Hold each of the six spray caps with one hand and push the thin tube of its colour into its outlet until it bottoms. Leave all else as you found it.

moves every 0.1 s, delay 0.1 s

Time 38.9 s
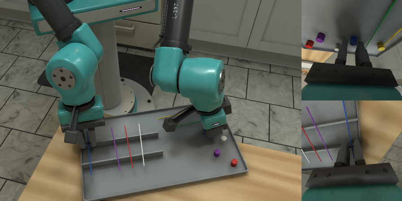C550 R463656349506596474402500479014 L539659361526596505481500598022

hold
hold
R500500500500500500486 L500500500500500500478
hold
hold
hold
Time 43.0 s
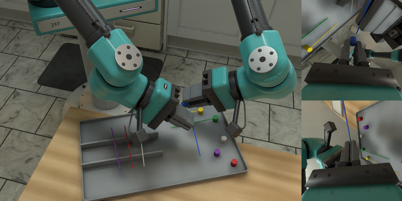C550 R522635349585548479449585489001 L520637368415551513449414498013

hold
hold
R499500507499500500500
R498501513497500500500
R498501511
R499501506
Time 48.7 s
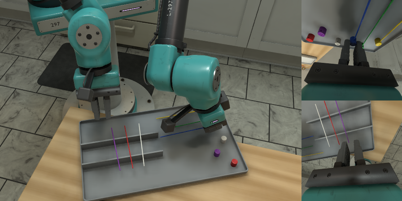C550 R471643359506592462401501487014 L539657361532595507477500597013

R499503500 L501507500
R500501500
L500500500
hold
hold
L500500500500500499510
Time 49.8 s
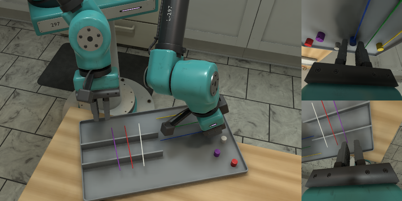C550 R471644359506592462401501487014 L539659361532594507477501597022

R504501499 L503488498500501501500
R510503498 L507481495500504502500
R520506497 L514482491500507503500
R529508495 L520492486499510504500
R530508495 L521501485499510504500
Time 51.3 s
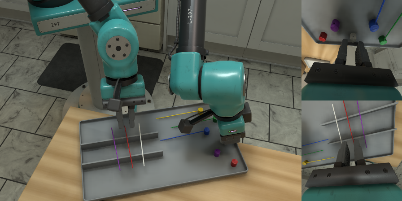C550 R485647357506592462401501487014 L549659354526597501495500600022

L500506500
hold
hold
hold
L500500500500500499478
hold
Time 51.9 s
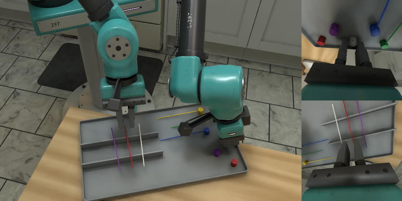C550 R485647357506592462401501487014 L549660354526596501495500600018

L500500500500500500500
hold
L500497500
L500492500
R504502499 L500486500
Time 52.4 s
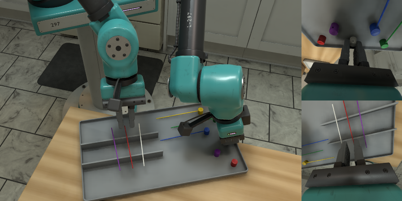C550 R485647357506592462401501487014 L549658354526596501495500600013

R512504498 L501479500
R518505497 L501480499
R520505497 L499488499
R515503497
R508502499 L500499500
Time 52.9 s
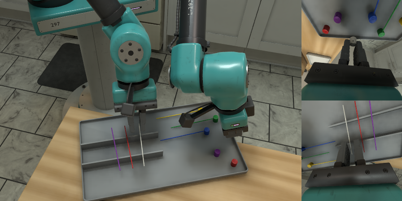C550 R493650355506592462401501487014 L549651354526596501495500600013

hold
hold
hold
R499506500
R499512501
R499514501
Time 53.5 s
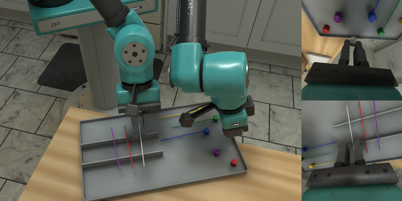C550 R494651355506592462401501487014 L549651354526596501495500600013

R500510501
R500506500
hold
hold
hold
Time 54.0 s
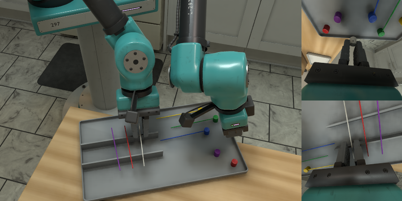C550 R494655355506592462401501487014 L549651354526596501495500600013

R500499500500500501486
hold
R501500500500500500500
hold
R500498500
R500494500
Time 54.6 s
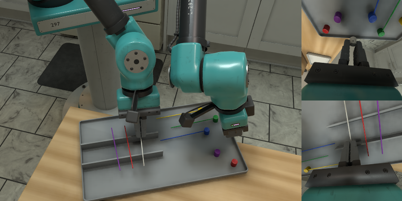C550 R494655355505592462401500487001 L549651354526596501495500600013

R501489500500500499500 L499499501501499501500
R503485500501500498500 L497498503502496503500
R505486500502500496500 L494497505503493505500
R508491500503500494500 L492496508505489508500
R510494499503500493500 L491495509507487510500
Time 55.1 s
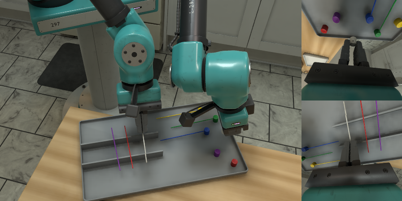C550 R495649356509593464401505487001 L547650356521598506487497599013

R511494499503499492500 L490496509507487510500
R510495500503499492500 L490496508507487510500
R510495500503499492500 L490495508507487510500
R510495500503499492500 L490495509507487510500
R510494500503500493500 L490495509507487510500
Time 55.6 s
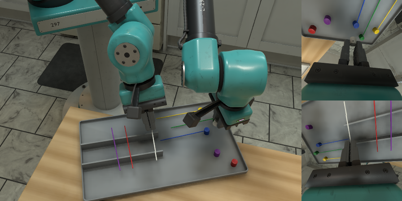C550 R501646355525592470403522486001 L541647361497597522464478591013

R510494499503500493500 L491494508507487510500
R510495500503499492500 L491494507507487510500
R510495500503499492500 L490495508507486510500
R510495500503500492500 L490495508507486510500
R510495500503500492500 L490494507507487510500
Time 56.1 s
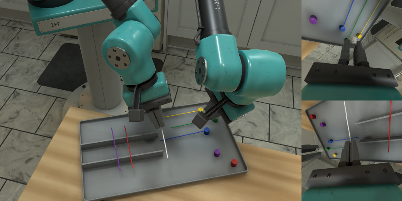C550 R506643355537589475407535487001 L536644365475592530449461577013

R510495500503499492500 L490494507507487510500
R510495500503499492500 L491494507507487511500
R510495500503499493500 L492494506507487510500
R510495500502500492500 L491494506507487510500
R509495500502500492500 L491494506507487510500
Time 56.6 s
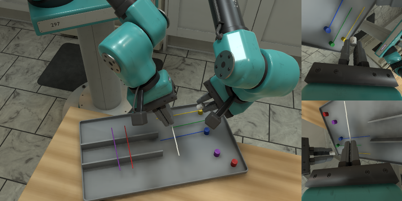C550 R512640355550584480413549488001 L531641369451581532442442557013

R509495500503500492500 L491494506507486511500
R510495500503499492500 L491494505507486510500
R510494500502499492500 L492493505507487510500
R509494500502500492500 L491493505507487510500
R509494501502500492500 L492494505507487510500
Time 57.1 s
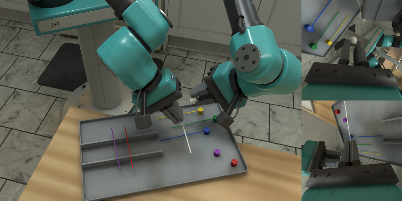C550 R517637355562576483422562490001 L526638372429565527443425533013

R509495500502499492500 L492493505507487510500
R509495500502499492500 L493493504507487510500
R509495500502500492500 L492493504507487510500
R508495501502500492500 L493494504506487510500
R507495502502500492500 L494495503506488509500
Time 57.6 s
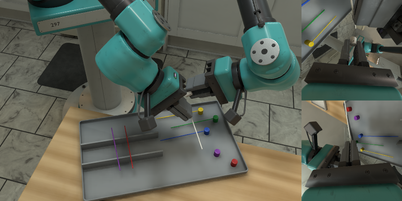C550 R522635355573567486432573492001 L522634374413548515453412509013

R505496504502500494500 L496495502504491506500
R502497505501499497500 L497497502502495504500
R500498504
hold
hold
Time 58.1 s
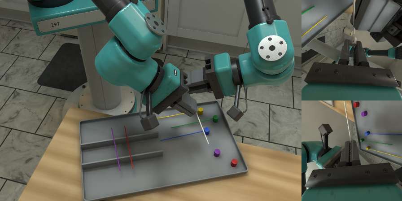C550 R524633357578562488437578493001 L520633375408540507460408500013

hold
R498500507501498500500
R497500513501497500500
R497499511
R498499506
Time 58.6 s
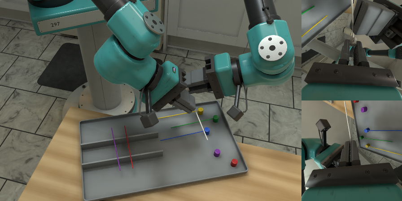C550 R523633361578562490438578492001 L520633375408540507460408500013

R499499503
R499500503
R499500505
R498499506
R498499507
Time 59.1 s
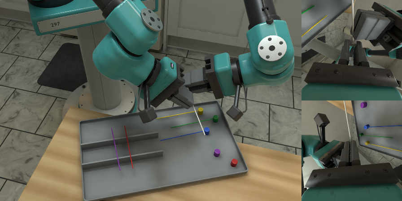C550 R522632363578562490438578492001 L520633375408539508460408500013

R498499507501499500500
R499499506
hold
hold
hold
R501500500
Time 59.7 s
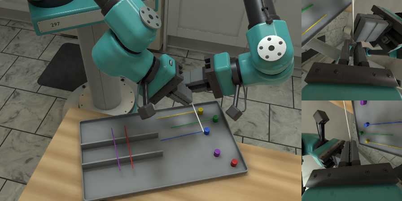C550 R522632364578562490438578492001 L520633376408539508461408500013

R502500497
R501500497
hold
hold
R500500499500500500513
